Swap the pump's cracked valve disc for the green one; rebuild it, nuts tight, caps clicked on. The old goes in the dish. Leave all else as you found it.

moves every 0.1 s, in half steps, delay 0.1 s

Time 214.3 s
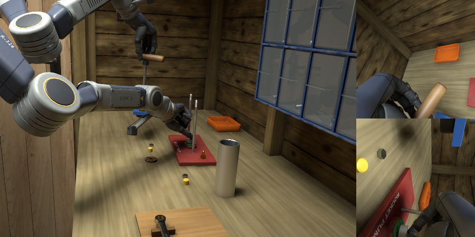C516 R513579486575565512486498599000t515540623i517552625m506544568r490541561l478540555e442535388 L474521510500600500441500419019t515475624i521437624m505446626r487446622l472443609e419508435

R494530492t501510497i502489496m500500499
R494530492t502514495i503485494m500500497r500501498l500501498
Rr500500497
Rm500500497r500501497l501501498
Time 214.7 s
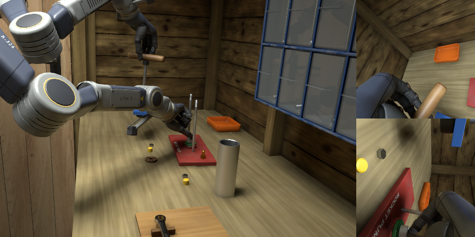C516 R514579486575565513486497599000t515542623i518552626m506544566r490541559l478541553e442535388 L474521510500600500441500419019t515475624i521437624m505446626r487446622l472443609e419508435

R492534492494502506500t502512496m500501498r500501498l500501498
R492540490t502513496i501484494m500501498r499501498
R492544490m500501498r499501498
R492546490l500500499
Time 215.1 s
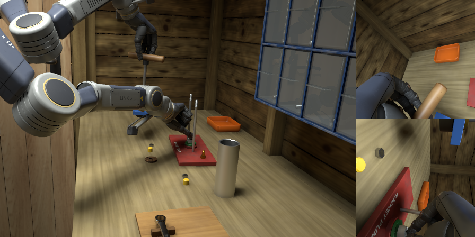C516 R514580486575565512486497599000t514543624i518552626m506545563r490542557l478542552e441535389 L474521510500600500441500419019t515475624i521437624m505446626r487446622l472443609e419508435

R494540490
R494542490 Lt499488497i501501500m499510495
R494544490
hold
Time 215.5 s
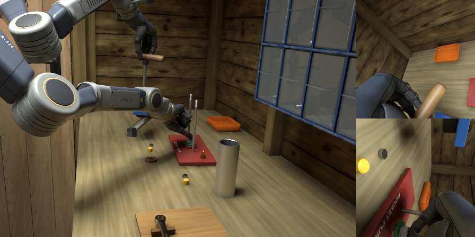C516 R514580486576564513486497599000t514542624i517551625m506545563r490543556l478542551e441535389 L474521510500600500441500419019t515475624i521436625m503446626r487446622l472443609e419508435

R494546490
hold
R494548488
hold
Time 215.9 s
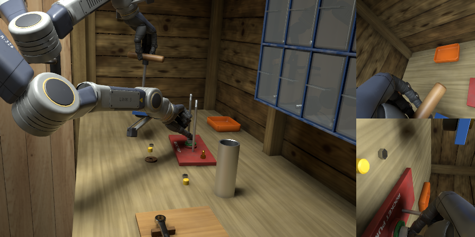C516 R514580486576564513486497599000t513542624i517550625m506545563r490543556l478542551e441535389 L474521510500600500441500419018t515475624i522436625m502446626r487446622l472443609e419508435

hold
hold
hold
R494526486490502510500
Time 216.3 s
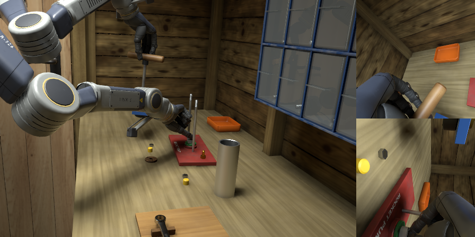C516 R514580486576564513486497599000t513542624i517550625m506545563r490543556l478542551e441535389 L474521510500600500441500419018t515475624i522436625m502446626r487446622l472443609e419508435

R493504482488502512500
R487484482490502510500
R475468477492500506500
R459460475496500504500
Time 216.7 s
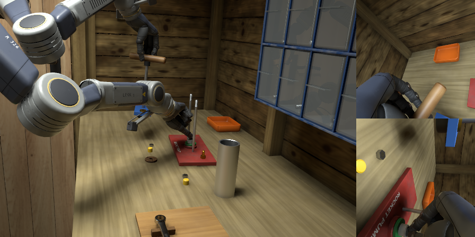C516 R512577484572569508487503599000t514543624i518552626m506545563r490543556l478542551e442535386 L475522511500600500441500419018t515475624i522436625m502446626r487446622l472443609e419508435

R455466478
R466480485i501485494 Li499502499m502511494
R482490493
R494496500
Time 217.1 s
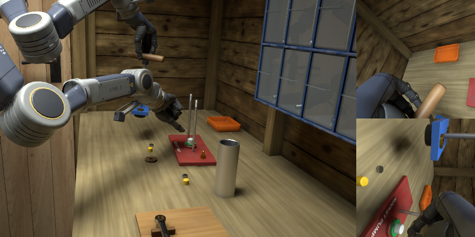C516 R505571480571570508487502599000t513543624i517551626m506545563r490543556l478542551e439538382 L474521510500600500441500419018t515475624i521436624m502446626r487446622l472443609e419508435

Rt503505498i501492497m500501498r500501498l500501499
Rt502502499i501496499m500500501r500500501l501500501
R496498498t502502499m500499503r500499502l501499502
Rm500499505r500499504l501498503
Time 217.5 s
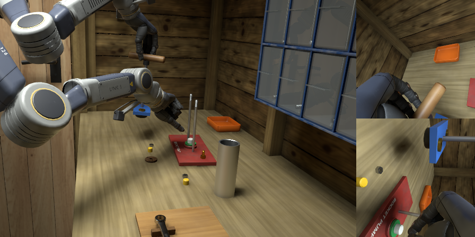C516 R505571480571570508487503599000t513541624i517552626m506545563r490542557l478542551e438538382 L475521510500600500441500419018t515475624i521436624m502446626r487446622l472443609e419508435

Rm500499504r500499503l501499503
Ri501496499 Lt498488497
Rt502502499r500500501
Rt501502499m500500501r500500501
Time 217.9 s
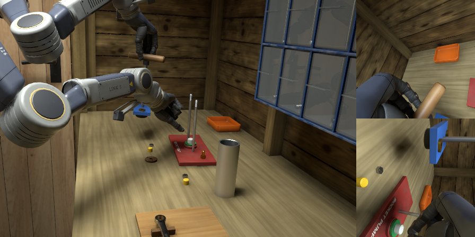C516 R505572480571570508487503599000t514541624i518551626m506544567r490542560l479541554e438538382 L475521510500600500441500419018t515475624i521436624m502446626r487446622l472443609e419508435

hold
Ri500497499
hold
hold
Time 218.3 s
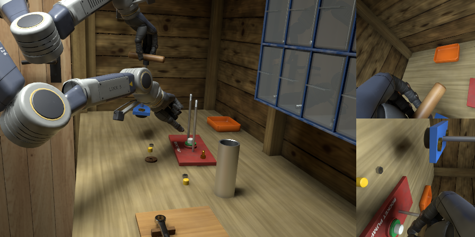C516 R505572480571570508487503599000t514540624i518551626m506544568r490542560l479541554e438538382 L475521510500600500441500419018t515475624i521436624m502446626r487446622l472443609e419508435

Rt501503499
hold
hold
Rt501503499
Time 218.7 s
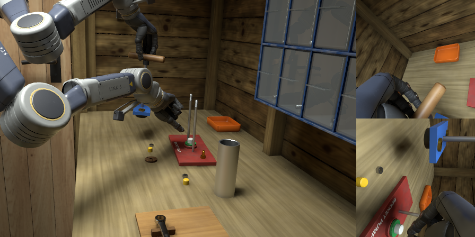C516 R505572480571570508487503599000t514540624i518550625m506544568r490542560l479541554e438538382 L475521510500600500441500419018t515475624i521436624m502446626r487446622l472443609e419508435

Ri500498499
hold
Rt501503499 Lt497489497
hold
Rt501503499i501500500
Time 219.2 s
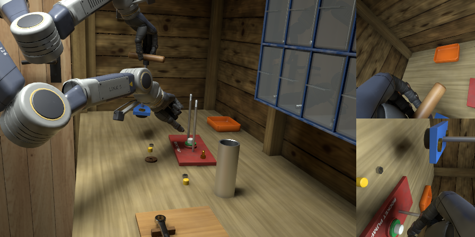C516 R505572480571570508487503599000t513539624i518549625m506544568r490542560l479541554e438538382 L475521510500600500441500419018t514475624i521436624m502446626r487446622l472443609e419508435

hold
hold
Ri500502500
Rt500494501i500512503m500499507
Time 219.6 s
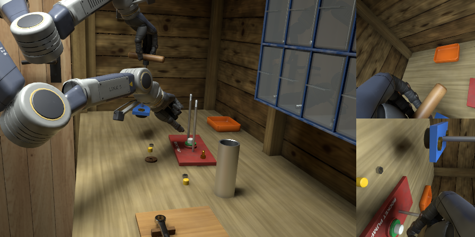C516 R505572480571570508487503599000t514539624i519549625m506544568r490542560l479541554e438538382 L475521510500600500441500419018t514475624i521436624m502446626r487446622l472443609e419508435

Rt500475503i500532504m499504529r500499501l501499501
Rt498461502i503550500m499526550r500499503l500500502
Rt501457499i506548496m500551548r500498504l500500502
Rt502470496m501557528l500500502
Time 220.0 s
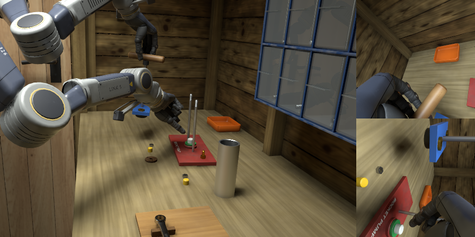C516 R505572480571570508487503599044t513511627i520584629m505555609r490541562l479540556e438538382 L475521510500600500441500419018t514475624i521436624m502446626r487446622l472443609e419508435

Rt502482496i503514496r500500502l500500502
Ri501504498m501519500r500500502
Rt500497499l500500502
Ri500501500r500500501
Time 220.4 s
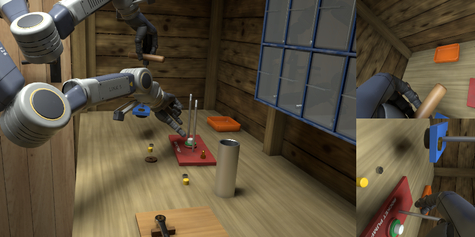C516 R505572480571570508487503599096t515486622i524606624m506605625r490540565l478540558e438538382 L475521510500600500441500419018t514475624i521436624m502446626r487446622l472443609e419508435

Ri499499501l500499501
Ri499499501
Rt500501501 Lt499488497
R496496498t500511502i500495501m500495500
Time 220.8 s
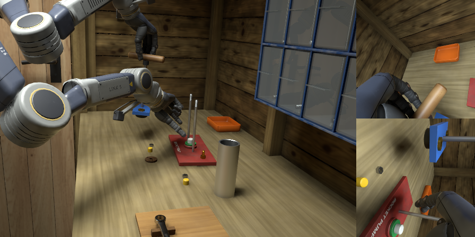C516 R505572480571570508487503599096t515487622i524606624m506606625r490540566l478539559e438538382 L475521510500600500441500419018t514475624i521436624m502446626r487446622l472443609e419508435

R490488488500498504500t500518502i500488501m500488500l501500500
R485478475498496508500t501513501i500489500m500488500
R481464465498496510500t501509500i500493499m500488500
R478456455498494514500t500506500i500494499m500495500
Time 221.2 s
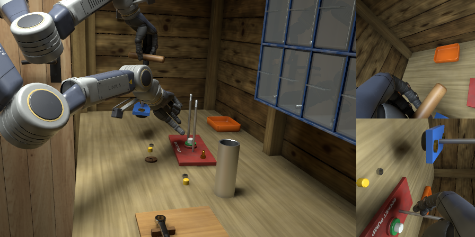C516 R502568476568573508485503599078t515501624i523593626m506595625r490540566l479539559e439538378 L475521510500600500441500419018t514475624i521436624m502446626r487446622l472443609e419508435

R474446441497492520500t500501499m500495500
R478440429495492522500t500501498m500497500
R491444424495492518500t500497500i500496500m500495500
R507452420498494514500t500504500i500495500m500494499r500501498l500500498e510476454
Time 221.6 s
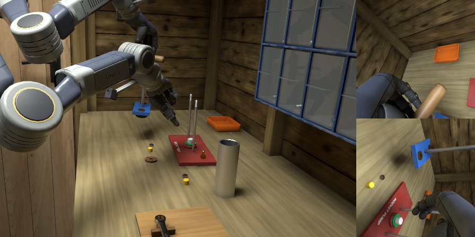C516 R498557463557581510479503598068t515505625i523588625m506588625r490540566l479539559e440534368 L475521510500600500441500419018t514475624i521436624m502446626r487446622l472443609e419508435

R525460419t500501500i500499500m500499500r500501500l500499500e506476454
R541466415t500507500i500498500m500498500r500500499l500500499
R549472414t500500499i500503500m500503500r500500501l500500501
R551474416m500502500l500500501
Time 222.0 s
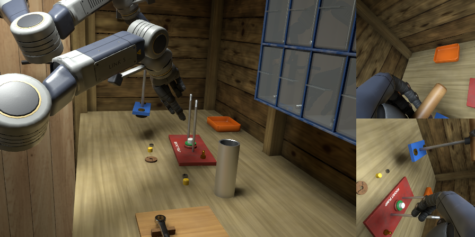C516 R505549444554584511477503597062t515509625i523585625m506585625r490540565l479539558e440530358 L475521510500600500441500419018t514475624i521436624m502446626r487446622l472443609e419508435

R551474416
R551478422500502502500
R542486443502510504500
R533494467502518508500
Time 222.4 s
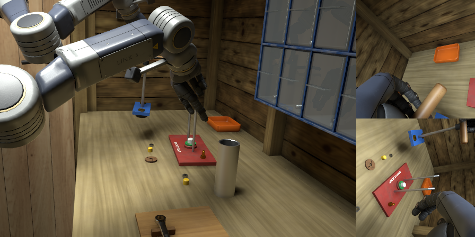C516 R516544427553584510478502598066t515507624i523587625m506587625r490540566l479539559e441526354 L475521510500600500441500419018t514475624i521436624m502446626r487446622l472443609e419508435

R523500485504526512500
R512500494506530514500e508492500
R510502498505532516500
R510500496505532516500
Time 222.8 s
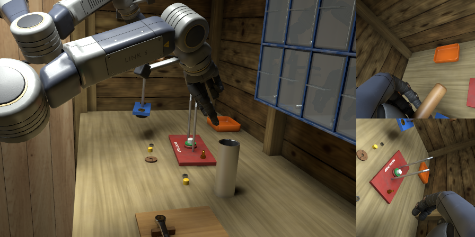C516 R521545423545589503498497600066t515507624i523587625m506587625r490540566l479539560e443525354 L475521510500600500441500419018t514475624i521436624m502446626r487446622l472443609e419508435

R510502498508532514500
R512502498508534514500
R512504498505532516500
R512504498505532516500
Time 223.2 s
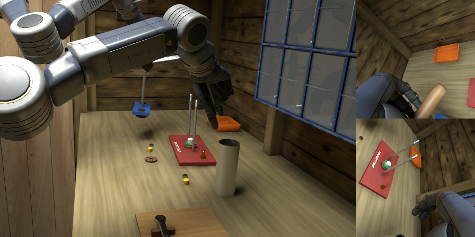C516 R524546422534594498524493597066t515507624i523587625m506587625r490540566l479539560e444524356 L475521510500600500441500419018t514475624i521436624m502446626r487446622l472443609e419508435

R512504498507532516500
R512504498508532514500
R512504498506532514500
R512504498505532516500 Lt500488498i499502500
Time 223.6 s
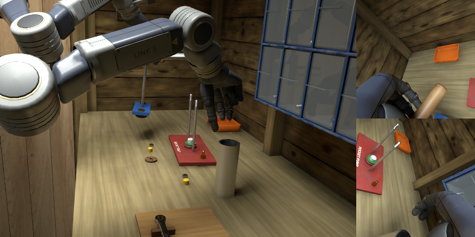C516 R526547422521598496547493588066t515507624i523587625m506587625r490540566l479539560e446524359 L475521510500600500441500419018t514475624i521436624m502446626r487446622l472443609e419508435

R514504498507532516500
R514504498507532516500
R512504496506532514500e514486510
R510506498506530514500e514484508
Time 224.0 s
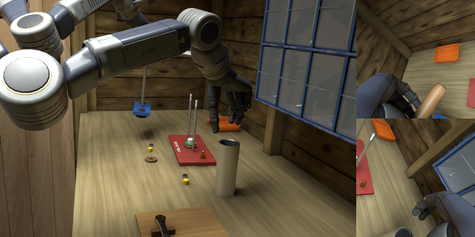C516 R530549421507600498568496573066t515507624i523587625m506587625r490540566l479539560e448522361 L475521510500600500441500419018t515475625i520436625m502446626r487446622l472443609e419508435

R510504496506528514500e512488512
R508504498504524512500
R506502500504516508500
R502500500502510504500
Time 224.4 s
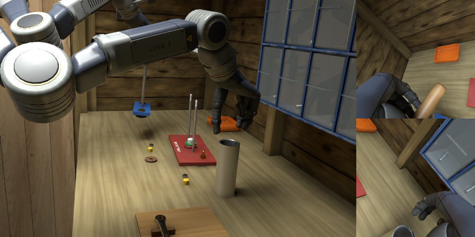C516 R532550420497600501581502559066t515507624i523587625m506587625r490540566l479539560e450520363 L475521510500600500441500419018t515475625i520436625m502446626r487446622l472443609e419508435

hold
hold
R498498500
Lt498488497m502510495
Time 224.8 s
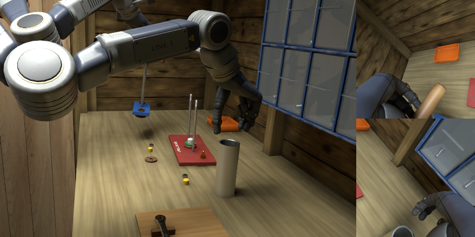C516 R532550420496600502583502556066t515507624i523587625m506587625r490540566l479539560e450520364 L475521510500600500441500419018t515475625i520436625m502446626r487446622l472443609e419508435

hold
hold
R496518502
R498538502
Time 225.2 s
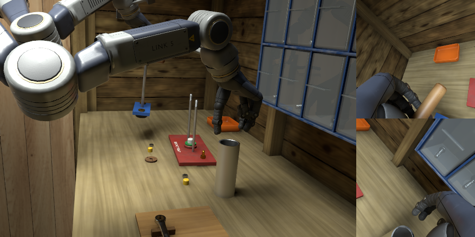C516 R532551420496600502583502556066t515507624i523587625m506587625r490540566l479539560e450520364 L475521510500600500441500419018t514475625i520436625m503446626r487446622l472443609e419508435

R498540502
R498530502
R496524500
R496522500
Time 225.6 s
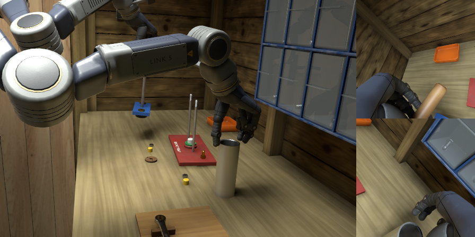C516 R532559420496600502583503556066t515507624i523587625m506587625r490540566l479539560e448523365 L475521510500600500441500419018t514475625i520436625m503446626r487446622l472443609e419508435

R496514500
hold
hold
R498496502t500506500i500496500m500496500
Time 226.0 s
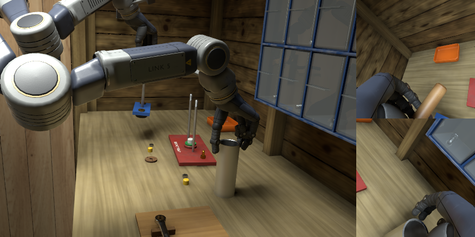C516 R532562420496600502583503556066t515507624i523587625m506587625r490540566l479539560e448524365 L475521510500600500441500419018t514475625i520436625m503446626r487446622l472443609e419508435

Rt500507500i500495500m500495500
Ri500495500m500495500
Rt500505500i500495500m500495500
Rt500504500i500495500m500495500
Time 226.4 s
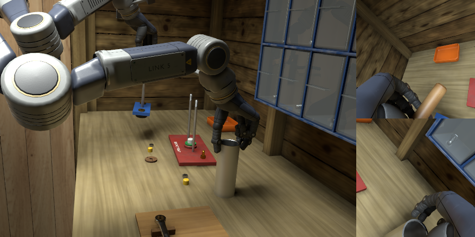C516 R532562420496600502583502556055t515513624i523582625m506582625r490540566l479539560e448524365 L475521510500600500441500419018t514475625i520436625m503446626r487446622l472443609e419508435

Rt500504500i500495500m500495500
Rt500499500i500495500m500495500
Ri500495500m500495500
Ri500495500m500495500
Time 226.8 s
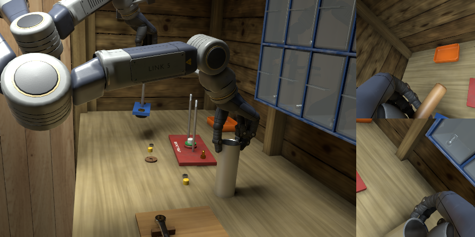C516 R532562420496600502583502556047t515515624i523576625m506576625r490540566l479539560e448524365 L475521510500600500441500419018t514475625i520436625m503446626r487446622l472443609e419508435

Ri500495500m500495500
Ri500495500m500501500
Ri500495500m500501500
Rt500505500i500499499m500498499
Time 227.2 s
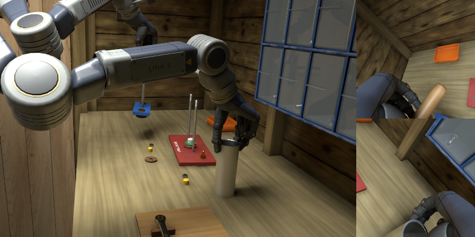C516 R532562420496600502583502556046t515512624i523571626m506574625r490540566l479539560e448524365 L475521510500600500441500419018t514475625i520436625m503446626r487446622l472443609e419508435

Rt500511499i500497499m500494499r500500498l500501498
Rt501517498i499495498m500492498r500500497l501500497
Ri499493499l501501497
Rt501516498i499492499m500492498r500500497l501501497
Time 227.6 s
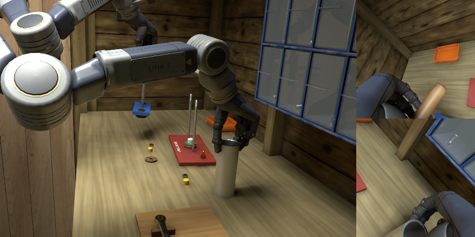C516 R532562420496600502583502556043t515514624i524571625m506572625r490540564l479539557e448524365 L475521510500600500441500419018t514475625i520436625m503446626r487446622l472443609e419508435

Rr500500497
Rl500500498
Rr500500497l500500498 Lt497488497m502510495
hold
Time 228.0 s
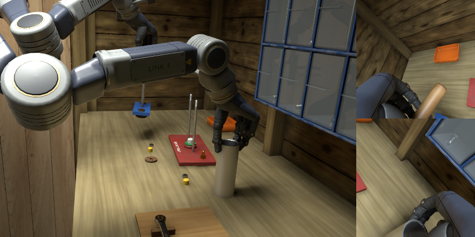C516 R532562420496600502583502556042t515514624i524571625m506572625r490540561l479540555e448524365 L475521510500600500441500419018t514475625i520436625m503446626r487446622l472443609e419508435

Rr500501497l500501498
hold
hold
Rr500501498l500501498
